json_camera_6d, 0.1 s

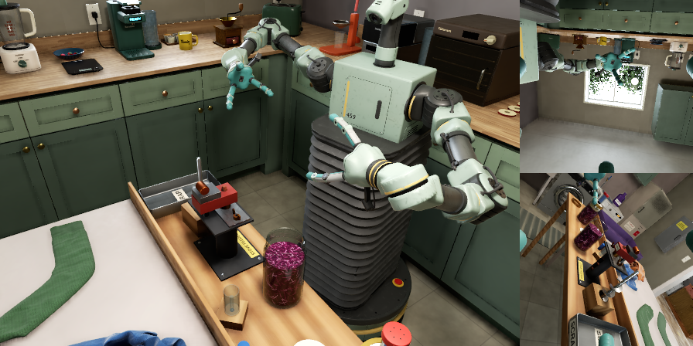R -42 -273 1250, 23 58 -78, -93 -10 -36, 142, tips 0 -82 147, 71 41 147, -71 41 147. L 180 -48 901, -37 -32 87, -73 68 -6, 142, tips 0 82 147, 71 -41 147, -71 -41 147. Base. Camera 725, 1 -84 -54
{"right": {"position": [-0.042, -0.273, 1.250], "rotation": [0.291, -0.806, -0.516, -0.928, -0.105, -0.359], "gripper": 0.142, "thumb": [0.000, -0.082, 0.147], "index": [0.071, 0.041, 0.147], "middle": [-0.071, 0.041, 0.147]}, "left": {"position": [0.180, -0.048, 0.901], "rotation": [0.575, 0.661, 0.482, -0.730, 0.681, -0.062], "gripper": 0.142, "thumb": [0.000, 0.082, 0.147], "index": [0.071, -0.041, 0.147], "middle": [-0.071, -0.041, 0.147]}, "base": [0.000, 0.000, 0.000]}

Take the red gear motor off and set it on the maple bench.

{"right": {"position": [-0.042, -0.273, 1.250], "rotation": [0.292, -0.806, -0.515, -0.927, -0.106, -0.359], "gripper": 0.142, "thumb": [0.000, -0.082, 0.147], "index": [0.071, 0.041, 0.147], "middle": [-0.071, 0.041, 0.147]}, "left": {"position": [0.128, -0.058, 0.941], "rotation": [0.636, 0.742, 0.212, -0.730, 0.667, -0.147], "gripper": 0.142, "thumb": [0.000, 0.082, 0.147], "index": [0.071, -0.041, 0.147], "middle": [-0.071, -0.041, 0.147]}, "base": [0.000, 0.000, 0.000]}
